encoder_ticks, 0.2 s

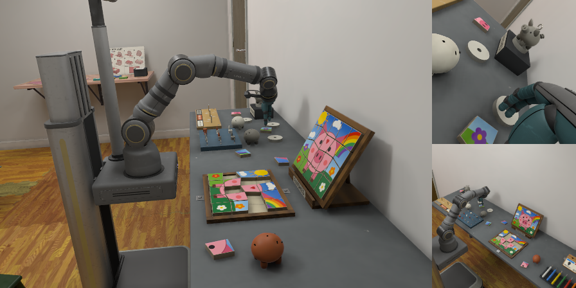R joints 4 33 14 74 29 60 -76, 556 147 48, -1 0 -100, 34 94 -1, 56, tips 12 5 105, 20 73 105, 6 74 106. Torso joints 349. Base. Camera 260 -1147 420, 6 94 -33, 100 -8 -5
2098,2424,2209,2891,2381,2732,1189,56,12,5,105,20,73,105,6,74,106,349,0,0,2048

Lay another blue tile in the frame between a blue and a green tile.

2099,2425,2209,2891,2383,2729,1187,56,12,5,105,20,74,105,5,74,106,349,0,0,2048
